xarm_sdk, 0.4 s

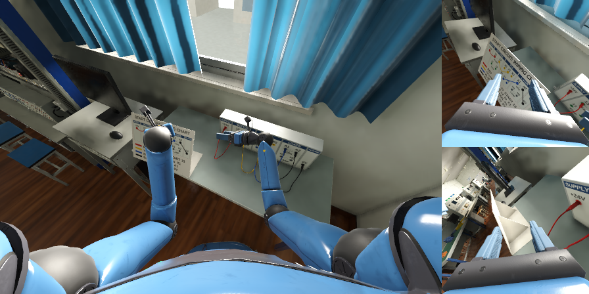R 643 -41 254, 48 81 -33, 65 -58 -49, 60. L 574 225 382, 77 28 -57, 34 -94 0, 60. Base. Camera 105 -4 847, 61 -3 -79, -5 -100 0
right.set_servo_cartesian([643.0, -41.2, 253.6, -123.8, -53.8, -2.2])
right.set_gripper_position(540)
left.set_servo_cartesian([574.1, 225.1, 381.7, 180.0, -55.0, 20.0])
left.set_gripper_position(541)
base.move(0.0, 0.0, 0.0)

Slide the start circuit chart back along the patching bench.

right.set_servo_cartesian([647.2, 51.5, 246.5, -121.2, -54.4, 9.9])
left.set_servo_cartesian([574.1, 225.6, 381.6, 179.9, -55.0, 20.0])
base.move(0.1, -0.2, 0.0)
